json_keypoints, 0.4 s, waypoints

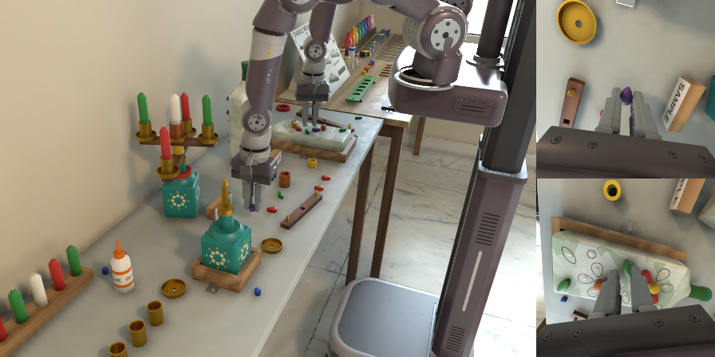R 390 -63 99, 1 0 -100, 90 43 1, 18. L 384 372 52, 1 0 -100, 100 2 1, 17. Base. Camera -4 1253 659, 32 -81 -49, -92 -38 2
{"right": {"points": [389.1, -62.7, 219.2, 372.8, -71.0, 99.1, 407.2, -54.6, 99.3]}, "left": {"points": [383.1, 371.4, 171.5, 403.0, 372.3, 51.7, 365.8, 371.7, 51.3]}, "base": [0.0, 0.0, 0.000]}

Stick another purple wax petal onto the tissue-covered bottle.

{"right": {"points": [381.1, -142.9, 229.5, 364.2, -149.9, 109.3, 399.7, -136.2, 109.6]}, "left": {"points": [366.3, 231.3, 220.7, 381.0, 223.9, 100.8, 352.9, 237.8, 100.6]}, "base": [-0.1, 0.0, 0.000]}
